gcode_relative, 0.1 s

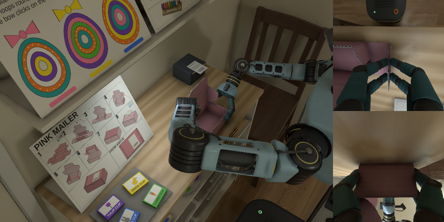R 454 -81 35, -1 82 -58, -100 -1 0, 101, tips 18 -63 130, 19 54 133, -19 53 132, -19 -66 129. L 452 135 55, 0 -14 -99, -2 99 -14, 0, tips 19 9 128, 19 -5 127, -19 -6 127, -19 8 128. Base. Camera 46 809 1066, 41 -54 -73, -80 -60 -1

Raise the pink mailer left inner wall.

T1 G91 G1 X0.0 Y0.0 Z0.0 A0.0 B0.0 C0.0 S86.6
T2 G91 G1 X0.4 Y-2.4 Z3.6 A1.5 B-0.3 C0.1 S0.0
T2 M100 (thumb) 0.0 -1.2 -0.3
T2 M100 (index) 0.0 1.1 -1.1
T2 M100 (middle) 0.0 1.2 -1.1
T2 M100 (ring) 0.0 -1.1 -1.1
